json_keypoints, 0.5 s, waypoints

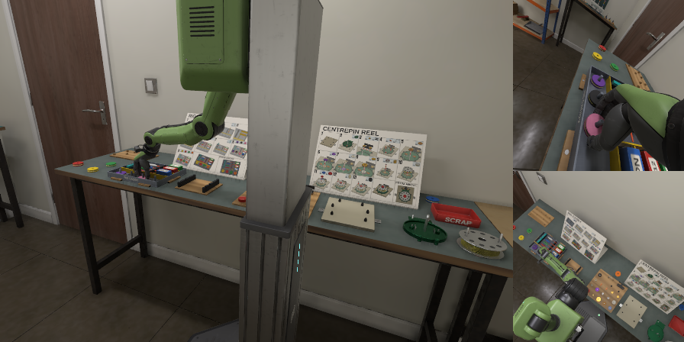R 602 -292 19, -1 0 -100, 95 -32 -1, 40, tips 15 18 124, 24 73 125, 6 73 125, -10 43 56. Base. Camera -268 609 455, 33 -89 -32, -93 -35 3
{"arm": {"points": [602.6, -292.1, 138.7, 573.3, -282.5, 18.8, 630.5, -301.8, 18.5], "thumb": [15.1, 17.5, 124.4], "index": [24.3, 72.6, 125.3], "middle": [6.1, 73.1, 125.2], "ring": [-10.3, 43.3, 55.6]}, "base": [0.0, 0.0, 0.000]}

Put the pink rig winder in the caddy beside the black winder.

{"arm": {"points": [602.3, -290.8, 138.7, 570.8, -281.6, 18.6, 633.0, -302.8, 18.7], "thumb": [14.8, 13.9, 124.6], "index": [24.6, 75.9, 125.6], "middle": [6.1, 76.0, 125.4], "ring": [-10.2, 42.0, 56.3]}, "base": [-0.2, 0.0, 0.001]}
